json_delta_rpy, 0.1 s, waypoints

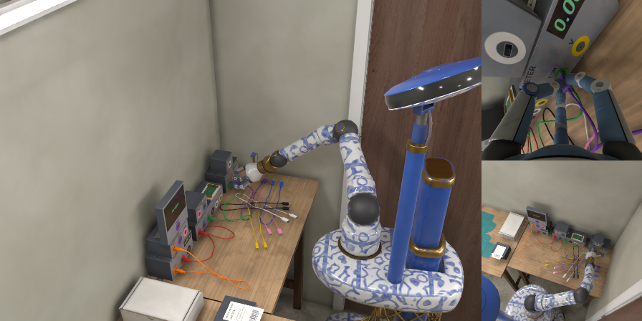R 616 -349 887, 81 -5 -59, -59 6 -81, 7, tips 0 -2 144, 15 6 145, -15 6 145. Base. Camera 140 1453 2189, 20 -82 -54, -98 -21 -4

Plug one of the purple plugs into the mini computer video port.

{"arm": {"position": {"x": 0.0, "y": 0.4, "z": -1.6}, "rotation": {"roll": 0.3, "pitch": -0.1, "yaw": -0.2}, "grip": 0.00, "thumb": {"thumb_x": 0.0, "thumb_y": 2.1, "thumb_z": -1.0}, "index": {"index_x": -23.8, "index_y": -4.3, "index_z": -14.0}, "middle": {"middle_x": 23.0, "middle_y": -4.0, "middle_z": -13.0}}, "base": {"forward": -0.2, "left": 0.0, "turn_left": 0.0}}
